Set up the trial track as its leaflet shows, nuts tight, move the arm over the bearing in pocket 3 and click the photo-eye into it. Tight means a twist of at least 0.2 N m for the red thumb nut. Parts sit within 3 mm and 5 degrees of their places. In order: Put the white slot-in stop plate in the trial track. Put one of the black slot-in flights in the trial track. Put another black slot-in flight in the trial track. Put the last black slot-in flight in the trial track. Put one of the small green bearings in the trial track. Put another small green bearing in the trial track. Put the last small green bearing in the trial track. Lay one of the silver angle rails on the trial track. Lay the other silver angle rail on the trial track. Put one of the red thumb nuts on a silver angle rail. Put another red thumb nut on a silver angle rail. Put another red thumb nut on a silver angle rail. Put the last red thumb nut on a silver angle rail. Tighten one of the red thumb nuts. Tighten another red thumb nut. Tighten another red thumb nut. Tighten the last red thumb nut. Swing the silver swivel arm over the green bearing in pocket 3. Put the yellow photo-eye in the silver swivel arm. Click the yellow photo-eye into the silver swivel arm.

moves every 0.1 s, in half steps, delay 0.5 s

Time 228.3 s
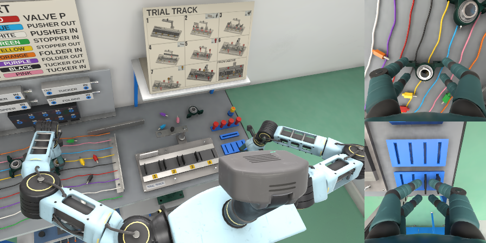C557 R620762373500600500595500531012t518486631i519514631m481514631r481486631e676674330 L405764350484598487436500577063t519540631i519460631m481460631r481540631e437677292

R497500497
hold
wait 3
R501512497
R501524497
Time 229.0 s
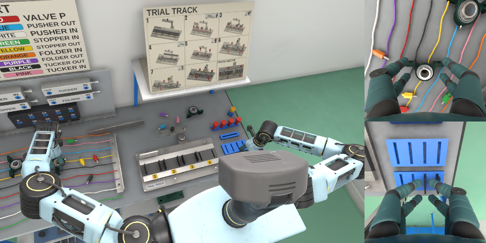C557 R620762373500600500595500531012t518486631i519514631m481514631r481486631e675674330 L405764350484598487436500577063t519540631i519460631m481460631r481540631e437676292

R501534497
R501534497
R501524497
hold
hold
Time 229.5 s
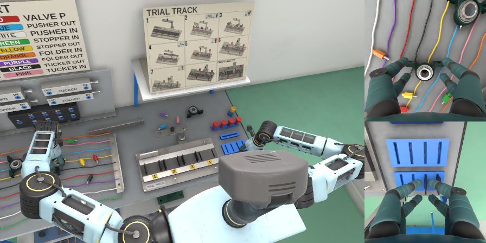C557 R620763373500600500595500531012t518486631i519514631m481514631r481486631e675675331 L405764349484598487436500577063t519540631i519460631m481460631r481540631e437676292

hold
hold
Rt500504500i500495500m500495500r500505500
hold
